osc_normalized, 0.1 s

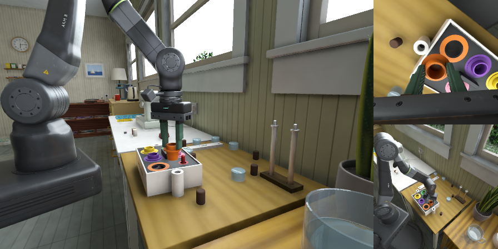R 335 -240 141, 0 0 -100, -33 94 0, 37. Base. Camera 13 -668 298, 65 73 -19, 74 -67 -1

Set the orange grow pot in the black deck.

[-0.049, 0.062, -0.010, 0.000, 0.000, 0.000, 0.41, 0.000, 0.000, 0.000]
